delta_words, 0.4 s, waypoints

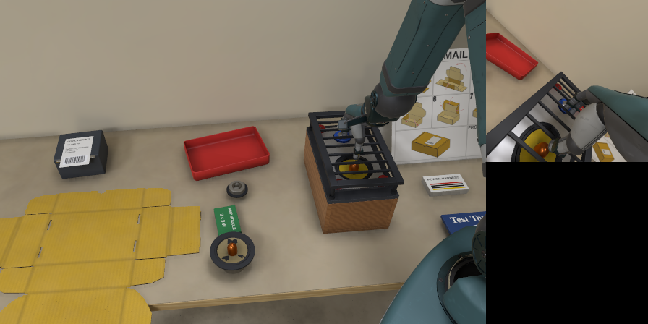R 236 672 755, 0 100 -1, -8 1 100, 59, tips 15 10 125, 23 84 125, 6 84 125. Base. Camera 839, -2 69 72, 100 3 0

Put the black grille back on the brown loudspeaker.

R down 4 near 1 tipaway 0 close 15t501516499i500493500m501492498 B500500500
